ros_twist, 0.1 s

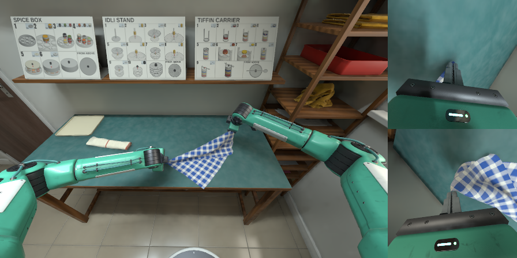R 754 -220 926, 51 0 -86, -80 37 -47, 2. L 596 175 811, 52 0 -85, 85 0 52, 2. Base. Head 0 42. Camera 140 0 1469, 74 0 -67, 0 -100 0

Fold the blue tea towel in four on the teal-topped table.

right_twist: {linear: {x: 0.082, y: -0.003, z: -0.107}, angular: {x: -0.11, y: -0.13, z: 0.18}}
right_gripper: {position: 0.000}
left_twist: {linear: {x: 0.000, y: 0.000, z: -0.004}, angular: {x: 0.00, y: -0.15, z: 0.00}}
left_gripper: {position: 0.000}
cmd_vel: {linear: {x: 0.000, y: 0.000}, angular: {z: 0.00}}
head: {pan: 0.00, tilt: 0.00}
